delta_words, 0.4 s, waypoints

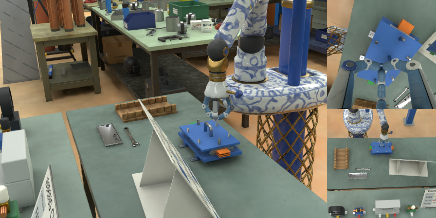R 163 585 1329, -2 100 -2, -96 -2 -27, 8, tips 0 -12 132, 10 6 132, -10 6 132. Base. Camera 703, -2 37 93, 100 5 0

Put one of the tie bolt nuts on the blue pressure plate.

R right 42 down 20 near 20 ccw 21 close 8t500502498i496497497m504498497
